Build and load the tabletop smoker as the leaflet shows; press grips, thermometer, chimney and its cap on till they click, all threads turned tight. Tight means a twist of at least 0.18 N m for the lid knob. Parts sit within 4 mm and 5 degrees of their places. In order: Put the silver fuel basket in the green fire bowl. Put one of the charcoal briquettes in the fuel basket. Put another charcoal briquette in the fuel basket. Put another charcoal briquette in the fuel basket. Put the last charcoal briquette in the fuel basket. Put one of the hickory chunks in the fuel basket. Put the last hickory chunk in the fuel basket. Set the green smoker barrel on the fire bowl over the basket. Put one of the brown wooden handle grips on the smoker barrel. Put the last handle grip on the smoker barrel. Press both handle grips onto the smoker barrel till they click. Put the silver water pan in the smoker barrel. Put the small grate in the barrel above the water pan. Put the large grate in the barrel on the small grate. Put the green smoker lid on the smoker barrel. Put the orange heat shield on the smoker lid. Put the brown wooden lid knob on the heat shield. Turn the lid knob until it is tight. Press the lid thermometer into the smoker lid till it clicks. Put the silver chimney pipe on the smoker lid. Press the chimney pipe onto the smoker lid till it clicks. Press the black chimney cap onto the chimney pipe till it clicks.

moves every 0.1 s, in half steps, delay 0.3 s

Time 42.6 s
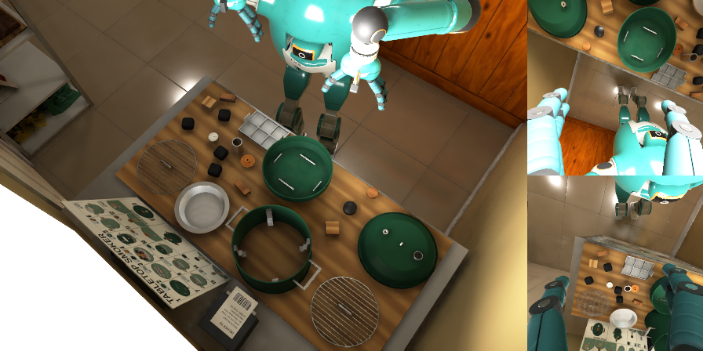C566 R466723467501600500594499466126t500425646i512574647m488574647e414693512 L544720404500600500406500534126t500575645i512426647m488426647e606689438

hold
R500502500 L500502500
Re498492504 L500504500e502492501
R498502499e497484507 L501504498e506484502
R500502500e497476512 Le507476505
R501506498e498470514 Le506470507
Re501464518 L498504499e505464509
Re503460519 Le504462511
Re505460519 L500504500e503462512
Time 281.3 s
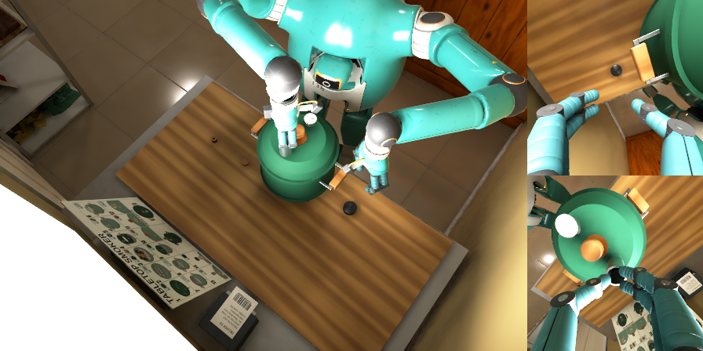C566 R501721375500600499512499401012t500485646i512514646m488514646e463673439 L553748360501600501458499591045t500532646i512470647m488470646e624696382

R500504500
R500510500
R499516502
R499520502m500501501
R500526500i500502501
R500530500
R498534499
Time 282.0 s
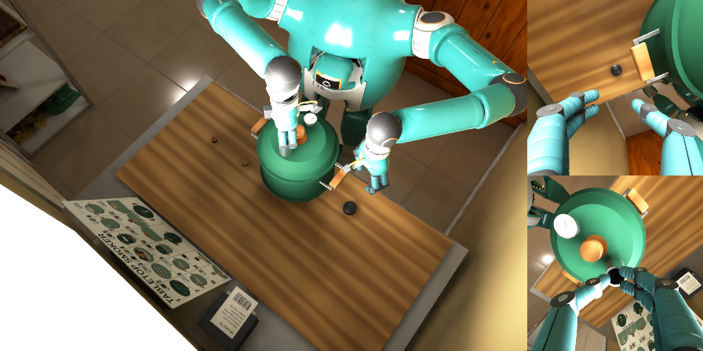C566 R501721375501600498512498401012t500485646i512514646m488514646e463673439 L553748360501600501458499591045t500532646i512470647m488470646e624696382

R499536502t500499500i500502502m500502502
hold
hold
Rm500502503
Ri500503503
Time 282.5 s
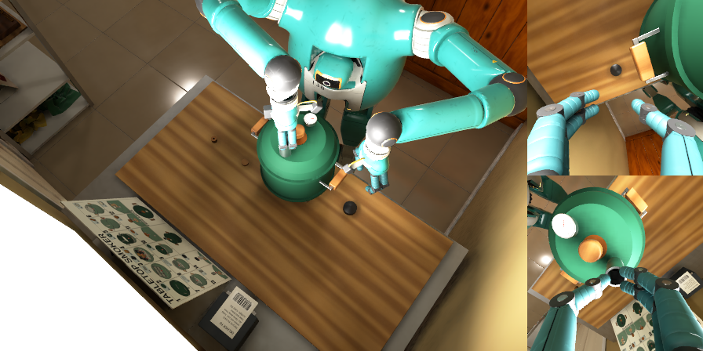C566 R500722375501600497512497401012t500485645i512514645m488514645e462673439 L553748360501600501458499591045t500532646i512470647m488470646e624696382

Rt500497501i500506503m500506503 Lt500502500i500498500m500498500
R499520502t500496501i500507503 L500496489500478500500t500504500i500495500m500495500
R500498500m500507503 L500498476500450500500
R506482511t500496501i500508503m500507503 L501498468500434500500m500497500
R512472529t500499500m500507503 L501496468497430501500
R520482559502500501500t500501500i500500499m500500499e490472533 L504498471497430501500
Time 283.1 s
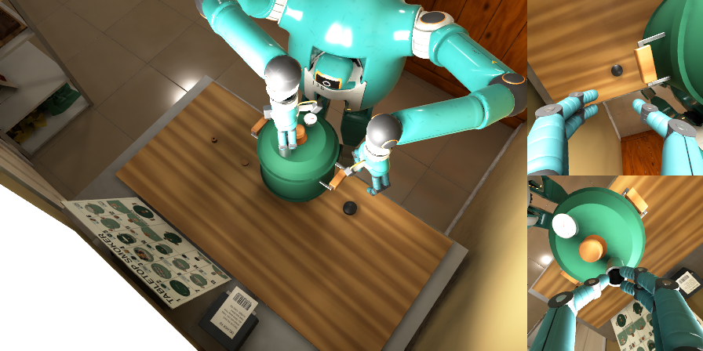C566 R500721375501600498512498401015t500482645i512515646m488515646e462673439 L553749359501600502447499585050t500534645i512468647m488467646e623696382

R530506583i500497498m500497498e477472544 L504500471500430500500
R532522592e471478542 L503502468500430500500
R531524594504500500500i500498499e472482540 L501504468500430500500
R533524595e482482538 L501504468500430500500e491496501
R533524595 L503504468500430500500e488498497
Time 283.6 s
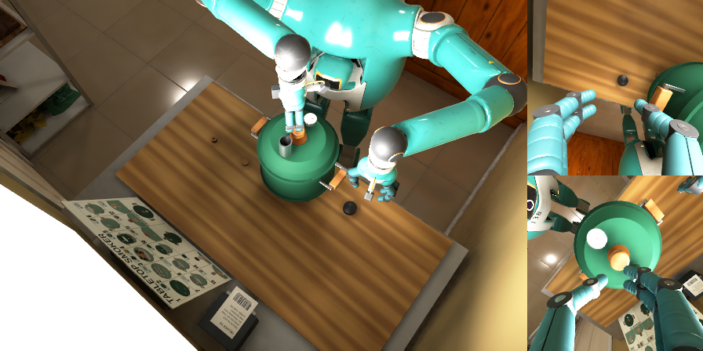C566 R506719389500600499512499401020t500481646i512519647m488518647e460668445 L553748350500600501407500536053t500536645i512465646m488465646e621695382

R529524589 L496508479500436500500e486498496
R527516579502500501500 L487506490497446501500
R521516561 L487532510500466500500
R516512544 L490556528500486500500
R509508524503500499500 L492578540
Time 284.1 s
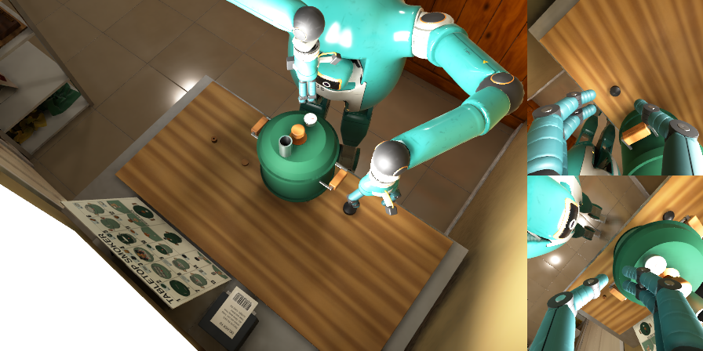C566 R514725414499600500512500401019t500482646i512518646m488518647e454664456 L553748343499600501403499474053t500536645i512465646m488465646e618694382

L491588546
R500500500 L490590548
L489582545
L493566536e498518495
L495548526e497512497
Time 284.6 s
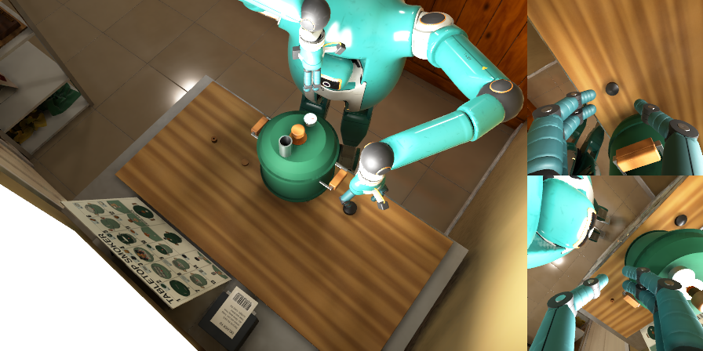C566 R517727422499600502512502401019t500482646i512518646m488518647e454662459 L550766352499600500407500464053t500536645i512465646m488465646e619698380

L496528515e499508497
Le499506497
L500502500
R500500500
hold
